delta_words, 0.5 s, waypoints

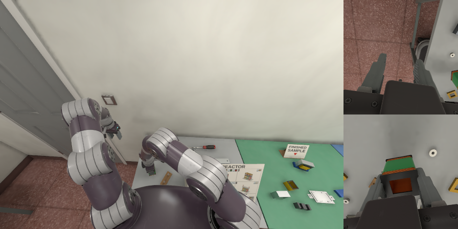R -136 809 281, -1 100 0, -24 0 97, 54. L -385 676 447, 0 100 0, 99 0 -15, 50. Base. Camera 905, 0 71 70, 100 0 0

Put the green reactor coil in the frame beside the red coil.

R right 72 up 58 away 34 tipaway 0 close 10 L right 0 B500500500
